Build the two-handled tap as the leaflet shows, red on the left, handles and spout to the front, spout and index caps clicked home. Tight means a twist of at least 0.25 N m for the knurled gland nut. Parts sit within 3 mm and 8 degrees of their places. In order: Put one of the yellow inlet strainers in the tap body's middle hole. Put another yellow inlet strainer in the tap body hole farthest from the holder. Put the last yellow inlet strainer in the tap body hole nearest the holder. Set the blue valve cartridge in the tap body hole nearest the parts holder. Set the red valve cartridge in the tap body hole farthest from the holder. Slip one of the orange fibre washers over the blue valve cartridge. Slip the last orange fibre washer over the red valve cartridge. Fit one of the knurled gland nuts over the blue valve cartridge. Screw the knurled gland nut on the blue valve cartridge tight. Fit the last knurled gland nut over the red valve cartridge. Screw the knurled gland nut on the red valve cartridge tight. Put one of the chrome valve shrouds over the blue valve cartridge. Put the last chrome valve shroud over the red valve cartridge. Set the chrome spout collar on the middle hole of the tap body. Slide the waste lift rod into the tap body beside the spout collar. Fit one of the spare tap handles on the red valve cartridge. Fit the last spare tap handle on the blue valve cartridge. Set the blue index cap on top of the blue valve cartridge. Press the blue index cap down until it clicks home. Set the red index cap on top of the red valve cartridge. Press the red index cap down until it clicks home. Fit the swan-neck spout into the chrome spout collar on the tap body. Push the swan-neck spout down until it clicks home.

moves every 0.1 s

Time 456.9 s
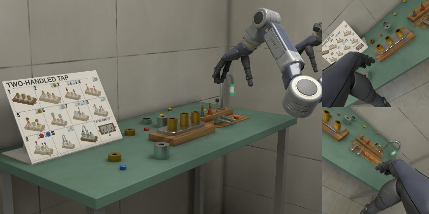C512 R644553701500600500425500566095t515488623i521606624m504606625r487607622l472604602e666545624 L564555623500600500575500434096t515512623i521394624m504394625r487393622l472396602e598554549

R502500500 L502499500
R501499500
R500497502500500502500
R499493504501501504500e498502505
R498488506502502507500e497505510
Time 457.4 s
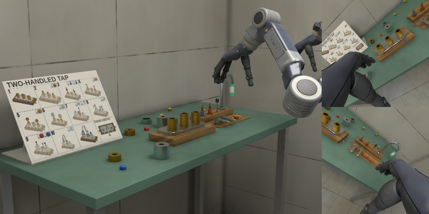C512 R644551701497600501425497566095t515488623i521606624m504606625r487607622l472604602e666545625 L564555623500600500575500434096t515512623i521394624m504394625r487393622l472396602e598554549

R496484509502503509500e495506513
R494479511502503512500e493505517
R493474512504502514500e493507520
R494470512505502515500e494508523
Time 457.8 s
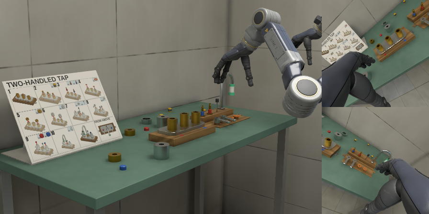C512 R640542706480598506430482569095t515488623i521606624m504606625r487607622l472604602e663548632 L564555623500600500575500434096t515512623i521394624m504394625r487393622l472396602e598554549

R494466511505502516500e494509526
R494463509506500518500e495510530
R495461506507499518500e496511533
R496460502508497517500e497512535
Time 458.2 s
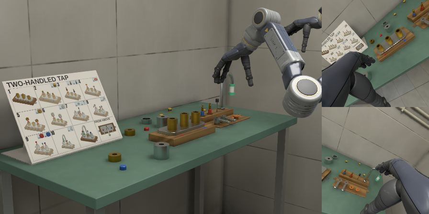C512 R636528710459590513437461567095t515488623i521606624m504606625r487607622l472604602e661552645 L564555623500600500575500434096t515512623i521394624m504394625r487393622l472396602e598554549

R497460497508495517500e500512539
R497463491509492515500e503513541
R497469484509490512500e506513542
R497476478509488509500e509514543
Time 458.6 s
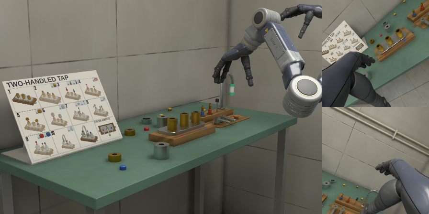C512 R633509707436574520443437553095t515488623i521606624m504606625r487607622l472604602e662557663 L564555623500600500575500434096t515512623i521394624m504394625r487393622l472396602e598554549

R498485473509486506500e513513544 L501499500
R499495470508485502500e516513544
R501500474508487499500e520510547
R503500485509493498500e523505549
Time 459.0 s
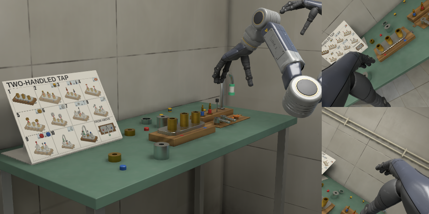C512 R631505694430570516437429531095t515488623i521606624m504606625r487607622l472604602e668562684 L564555623500600500575500434096t515512623i521394624m504394625r487393622l472396602e598554549

R504501495509497498500e526501548
R504506499508498497500e529500546
R503514500507499494500e533499543
R503522501505500492500e537498540
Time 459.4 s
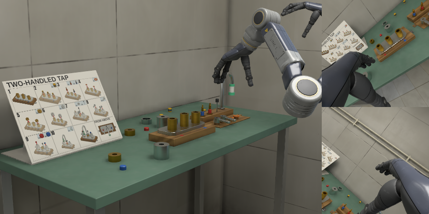C512 R632509693434572524431430520095t515488623i521606624m504606625r487607622l472604602e681562704 L564555624500600500575500434096t515512623i521394624m504394625r487393622l472396602e598554549

R504528502503500490500e539498536
R506534504501500488500e541498532
R509538507499500486500e542498528
R511542509497501486500e544498523
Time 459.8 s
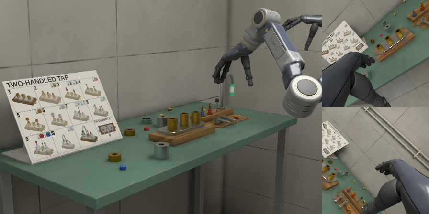C512 R635524695449582526419444519095t515488623i521606624m504606625r487607622l472604602e699561719 L564555623500600500575500434096t515512623i521394624m504394625r487393622l472396602e598554549

R514543509495503486500e543497519
R517543509494504485500e541497516
R519542508493504486500e539496512
R520540507492504487500e537497508
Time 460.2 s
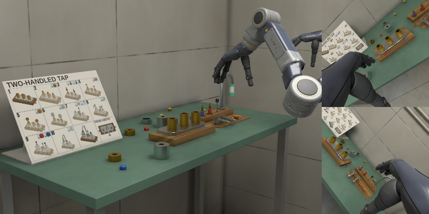C512 R642545699469593520411465527095t515488623i521606624m504606625r487607622l472604602e717559726 L564555624500600500575500434096t515512623i521394624m504394625r487393622l472396602e598554549

R522537506492505487500e534497506
R522534505492505488500e531496503
R521530504492505490500e528497501
R520526502493505491500e524498501
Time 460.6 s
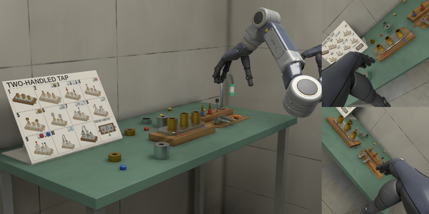C512 R652561701488599510409485538095t515488623i521606624m504606625r487607622l472604602e732558728 L564555624500600500575500434096t515512623i521394624m504394625r487393622l472396602e598554549

R518522501494504492500e520497500
R515518500494504494500e517498499
R512513500495503495500e512498499
R509508499497502497500e507499499
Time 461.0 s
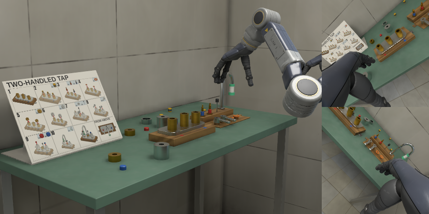C512 R659569701498600501410498544095t515488623i521606624m504606625r487607622l472604602e740557728 L564555624500600500575500434096t515512623i521394624m504394625r487393622l472396602e598554549

R505504500499501498500e504499500
hold
hold
R501500499
hold
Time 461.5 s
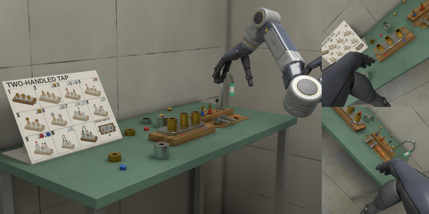C512 R660570701500600500410500545095t515488623i521606624m504606625r487607622l472604602e741557728 L564555624500600500575500434096t515512623i521394624m504394625r487393622l472396602e598554549

hold
hold
R502499499
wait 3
R501499500
Li501500500r500508501l500501501
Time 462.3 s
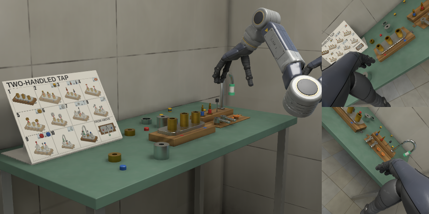C512 R660570701500600500410500545095t515488623i521606624m504606625r487607622l472604602e741557728 L564555624500600500575500434096t515512623i521394624m504394625r487393622l472396602e598554549

Li502500500m501500500r500538496l502520507
Lm502500500r502563471l505552499
Li502500500r502555450l507563472
Lr502528451l505543452
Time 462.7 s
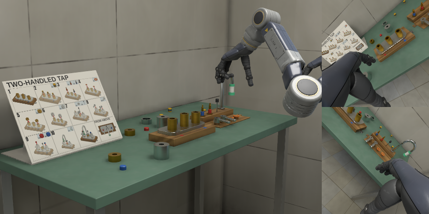C512 R660570701500600500410500545095t515488623i521606624m504606625r487607622l472604602e741557728 L564555624500600500575500434096t515512623i523395624m506394625r489459585l478456591e598554549

Lr501506472
Ll500500481
Lr500499497
Lr500500498l501500498
Ri501500500r500492501l500499501
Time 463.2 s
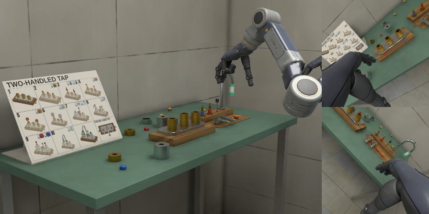C512 R660570701500600500410500545095t515488623i521606624m504606625r487607622l472604602e741557728 L564555624500600500575500434096t515512623i524395624m506394625r490460567l479461561e598554549

Ri502500500m501500500r500462496l502480507 Lr500500499
Rm502500500r502437471l505448499
Ri502500500m502500500r502445450l507437472
Rr502472451l505457452
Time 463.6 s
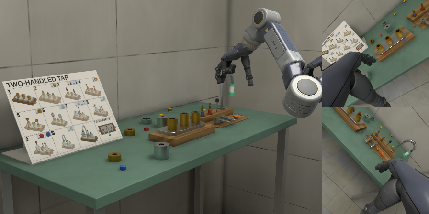C512 R660570701500600500410500545095t515488623i523605624m506606625r489541585l478544591e741557728 L564555624500600500575500434096t515512623i524395624m506394625r490460566l479461560e598554549

Rr501495472
Rl500500481
Rr500501497
Rr500500498l501500498 B502501500
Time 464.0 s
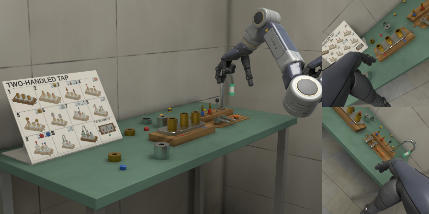C512 R660570701500600500410500545095t515488623i524605624m506606625r490541567l478539561e741557728 L564555624500600500575500434096t515512623i524395624m506394625r490460566l479461560e598554549

B507503500
B515505500
B523508500
B531511500
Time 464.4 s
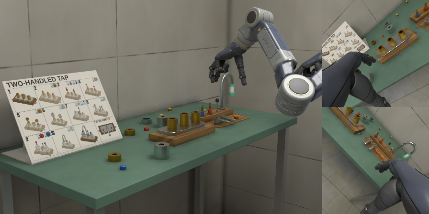C512 R653570704500600500410500545095t515488623i524605624m506606625r490540566l479539560e735557730 L557554627500600500575500434096t515512623i524395624m506394625r490460566l479461560e592554552

B538514500
B543516499
B548517499
B552518500
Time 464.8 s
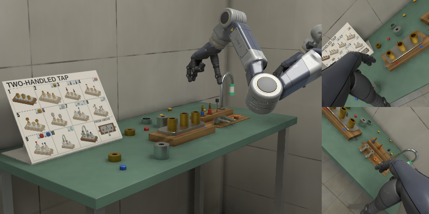C512 R633570712500600500411500545095t515488623i524605624m506606625r490540566l479539560e716557737 L536555635500600500575500434096t515512623i524395624m506394625r490460566l479461560e573554559

B555520500
B557521500
B558521500
B557520500
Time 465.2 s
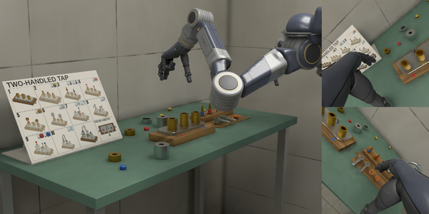C512 R607570722500600500411500545095t515488623i524605624m506606625r490540566l479539560e691557747 L511555645500600500575500434096t515512623i524395624m506394625r490460566l479461560e548554569

B556520499
B554519499
B550518500
B545516500
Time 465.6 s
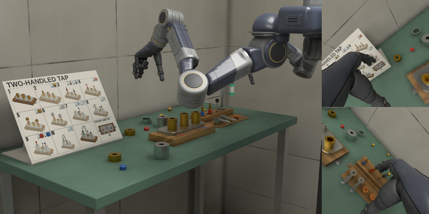C512 R584570731500600500411500545095t515488623i524605624m506606625r490540566l479539560e668557756 L488555654501600500575500434096t515512623i524395624m506394625r490460566l479461560e525554578

B540515500
B534512500
B527510500
B519507499
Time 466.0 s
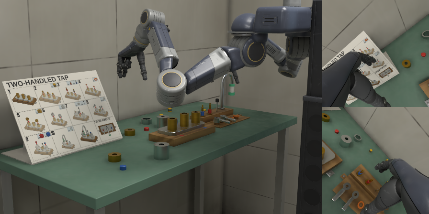C512 R570570737501600500411500545095t515488623i524605624m506606625r490540566l479539560e652557763 L473555660501600500575500434096t515512623i524395624m506394625r490460566l479461560e509554584

B511504499
hold
hold
hold
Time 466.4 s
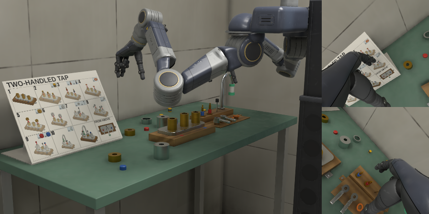C512 R569570737500600500411500545095t515488623i524605624m506606625r490540566l479539560e650557764 L473554660500600500575500434096t515512623i524395624m506394625r490460566l479461560e506554585

hold
hold
hold
hold
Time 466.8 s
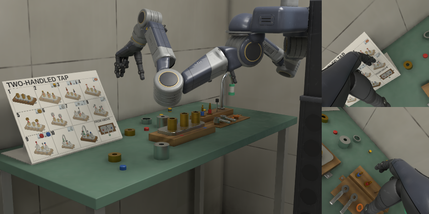C512 R569570738500600500411500545095t515488623i524605624m506606625r490540566l479539560e650557764 L472555661500600500575500434096t515512623i524395624m506394625r490460566l479461560e506554586

hold
hold
hold
R498501512500506500500t500505501i500492501m500495500
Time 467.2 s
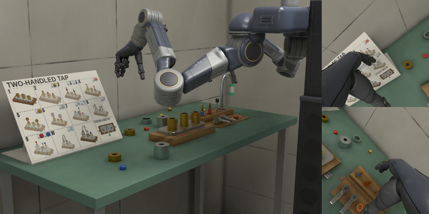C512 R569570738500600500411500546095t515488623i524605624m506606625r490540566l479539560e650557764 L472555660500600500575500434096t515512623i524395624m506394625r490460566l479461560e506554586

R494503526500513500500t500512501i500485501m500488500
R492504538500519500500i500486501m500488500
R490505545500524500500t500513500i500489500m500488500
R490505549500525500500t500513500i500489500m500488500e492494504
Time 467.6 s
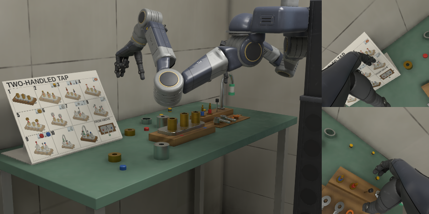C512 R564573756501600499430501571072t515502624i524588626m506592625r490540566l479539560e648557764 L472555660500600500575500434096t515512623i524395624m506394625r490460566l479461560e506554586

R490506549501525500500t500514500i500489500m500488500e490493504
R490510547501524501500t500513500i500489500m500488500e488497502
R490517545501523501500t500512500i500488500m500488500e487502500
R491525542501522500500t500510500i500495500m500488500e486505499
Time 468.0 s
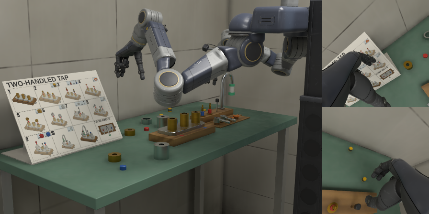C512 R560579777500600499460501592041t515518624i524574626m506576625r490540566l479539560e644556765 L472555660500600500575500434096t515512623i524395624m506394625r490460566l479461560e506554586

R491531538501520500500t500507500i500494500m500495500e486508497
R492534535501518501500t500502500m500495500e486510496
R493538531501517501500t500499500i500499500m500499500e486511495
R495542525501513500500t501508498i499494498m500494498r500500499l500500499e488513494
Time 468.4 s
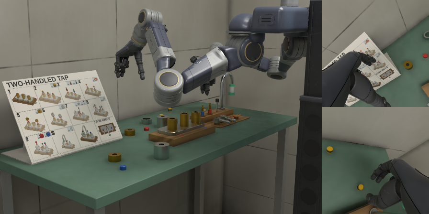C512 R556595792500600500486500599033t515522624i524571626m506571625r490540566l479539560e638560763 L472555660500600500575500434096t515512623i524395624m506394625r490460566l479461560e506554586

R496544517500509500500t500502500i500499500m500499500e491515492
R498537508500505501500t500508499i500495499m500496499e495514492
R500527502t499497501i500502501m500502501e499510494
R501514500i500502500r500500501
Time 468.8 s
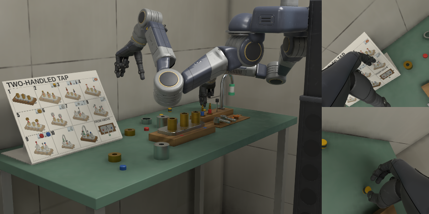C512 R555610796500600500492500600026t515527624i524568625m506568625r490540566l479539559e636565760 L472555660500600500575500434096t515512623i524395624m506394625r490460566l479461560e506554586

hold
hold
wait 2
R501505498500501500500
R502510497t500505500i500497500m500496500
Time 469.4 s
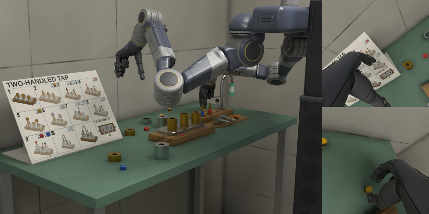C512 R555611795500600500493500600031t515524624i524570625m506570625r490540566l479539559e636566760 L472555660500600500575500434096t515512623i524395624m506394625r490460566l479461560e506554586

R502512497i500496500m500495500
R502511499501500500500t500505500i500496500m500495500
R501506500t500505500i500496500m500495500
R501502500500500500500t500504500i500496500m500495500
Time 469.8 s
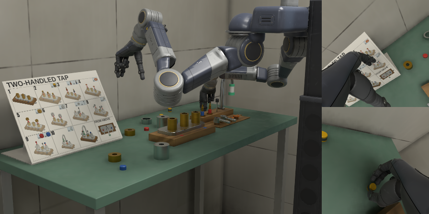C512 R555615795500600501493499600020t515529624i524565625m506564625r490540566l479539559e636568758 L472555660500600500575500434096t515512623i524395624m506394625r490460566l479461560e506554586

R501500499t500504500i500496500m500495500
Rt500504500i500496500m500495500
Rt500504500i500496500m500497500
Rt500499500i500495500m500500499
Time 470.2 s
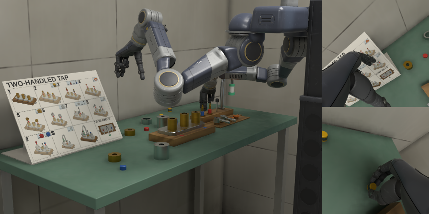C512 R555615795500600500493500600013t515532625i524561625m506560626r490540566l479539559e636568758 L472555660500600500575500434096t515512623i524395624m506394625r490460566l479461560e506554586

Rt500502499i500499500m500498499
Rt501508498i499498499m500495498r500500499
R500498499t501511497r500500497l501500498
R500487497500499500500t501511497i499497498
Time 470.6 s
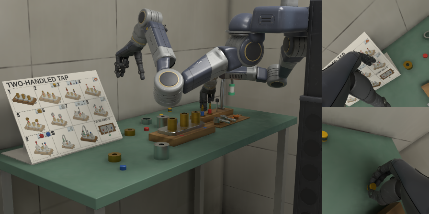C512 R555615795500600500493500600012t515533625i523560625m506559625r490540565l479539559e636568758 L472555660500600500575500434096t515512623i524395624m506394625r490460566l479461560e506554586

R499476493500497500500i499496499m500495498r500500497l501501497
R495473479500491500500r500500497e501491506
R491475465500486500500m500494498r500500497l501500497e501492505
R489478457500483500500t500510497i500495498r500500497l500500498e499495503
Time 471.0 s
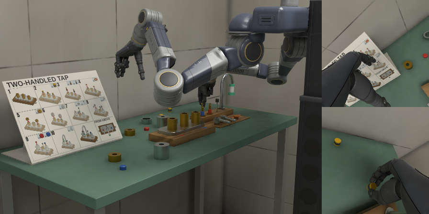C512 R553605786500600501480499598011t515534624i523561626m506560626r490540562l479540556e637565760 L472555660500600500575500434096t515512623i524395624m506394625r490460566l479461560e506554586

R488480455500481500500t500511497m500493497r500500497l500500498e496496502
R488482454500481500500t501513496i499494498l500500498e494496502
R488483454499481500500r500501497l500501498e491495502
R487484454499481500500l500501498e488495502
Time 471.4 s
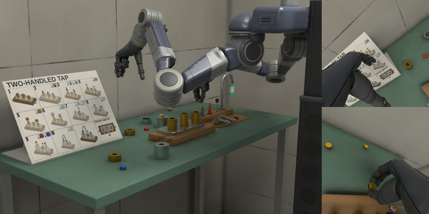C512 R547597765500600501453500588011t515534624i524560625m506559625r490540559l479540553e634563761 L472555660500600500575500434096t515512623i524395624m506394625r490460566l479461560e506554586

R487485453500481500500e485495501
R488486453500480500500e483495500
R488488453499480500500r500501499l500501499e482495500
R487491452499480500500e479496498
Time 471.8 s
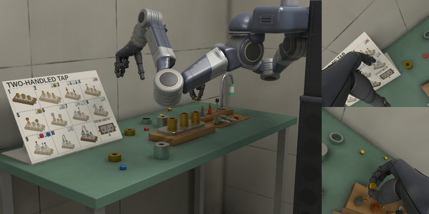C512 R541591744500600501428500570011t515534624i524560625m506559625r490541557l478541552e627561762 L472555660500600500575500434096t515512623i524395624m506394625r490460566l479461560e506554586

R487492452500480500500e478496497
R487494452500480500500m499493497r499501499e476496496
R487495451499480500500e475496495
R487494451499481501500e474495493
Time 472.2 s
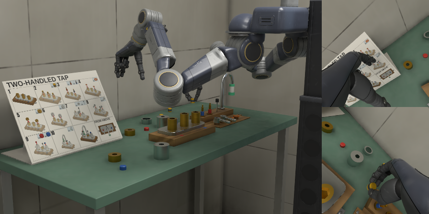C512 R536588725500600501412500548010t515534624i523560625m506559625r490542556l478541551e616559760 L472555660500600500575500434096t515512623i524395624m506394625r490460566l479461560e506554586

R487494452500480501500e474495491
R488495452500480500500e473495490
R488495452499480500500e472495488
R488496452499480500500e473495487
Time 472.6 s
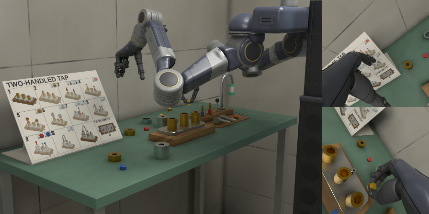C512 R529586701500600501401500515010t515534624i523560625m506559625r490542556l478541551e604556755 L472555660500600500575500434096t515512623i524395624m506394625r490460566l479461560e506554586

R488498455499481501500e475495485
R491505466500486501500
R496511479500492500500
R499508491499496500500
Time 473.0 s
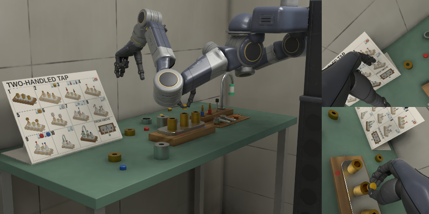C512 R524588685500600501400500493010t515534624i523560625m506559625r490542556l478541551e595556749 L472555660500600500575500434096t515512623i524395624m506394625r490460566l479461560e506554586

hold
hold
hold
R502502500501500501500
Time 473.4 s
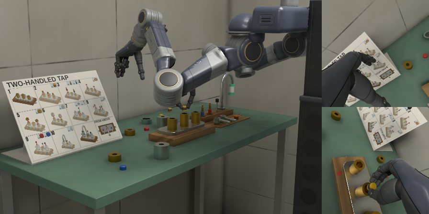C512 R524589685500600500400500492010t515534624i523560625m506559625r490542556l478541551e596556749 L472555660500600500575500434096t515512623i524395624m506394625r490460566l479461560e506554586

R502505500t500512496r500501500
R503506501501500501500
R502506502
R502506501
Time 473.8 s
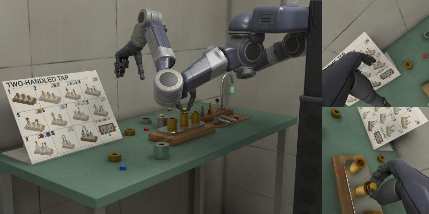C512 R524591685499600501400499492010t515534624i523560625m506559625r490543556l478542551e597558749 L472555660500600500575500434096t515512623i524395624m506394625r490460566l479461560e506554586

R502506500t500509498i500496499m500494498
R501504500t500503499i500499499m500498499
Rt500499500i500501500m500501500
Rt500498500i500503500m500502500
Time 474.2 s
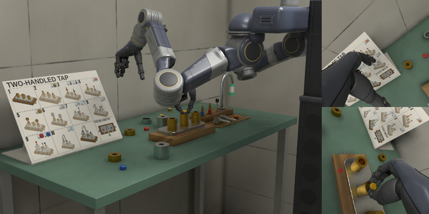C512 R524593685499600501400499492012t515533624i524560625m506559626r490543556l478542551e597559749 L472555660500600500575500434096t515512623i524395624m506394625r490460566l479461560e506554586

Rt500497500i500504500m500504500
Rt500497500
Rm500504500r500499501l500499501
Rr500500503
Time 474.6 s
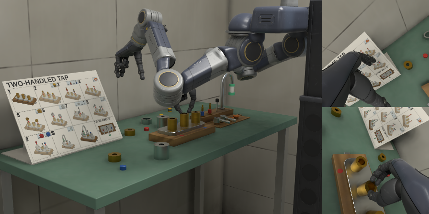C512 R524593685499600501400499492019t515529624i524564625m506564626r490543556l478541551e597559749 L472555660500600500575500434096t515512623i524395624m506394625r490460566l479461560e506554586

Rr500499504l501498505
Rr500497504l501499504
Rm501500500r500498506l501498504
Rl500500504
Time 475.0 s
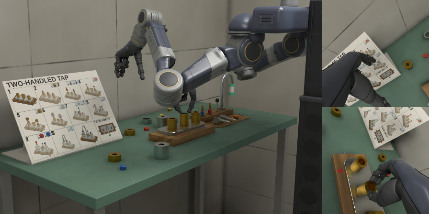C512 R524593685499600501400499492021t515529624i524565625m506565626r490540562l479539556e597559749 L472555660500600500575500434096t515512623i524395624m506394625r490460566l479461560e506554586

Rl500500504
Rr500500502
Rr500500502
hold
R502499501
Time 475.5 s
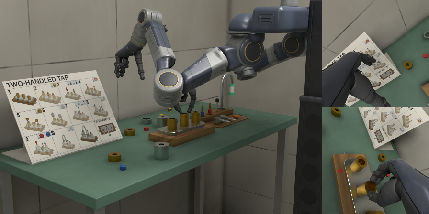C512 R524593685499600501400499492021t515529624i524565625m507565626r490540566l478539560e597559749 L472555660500600500575500434096t515512623i524395624m506394625r490460566l479461560e506554586

hold
hold
hold
R502487501 L505506513500501500500t500492501i500511501m500508500
R505476505500502500500t500496500i500504501m500504500e497487505 L509513526500502500500t500488501i500515501m500512500
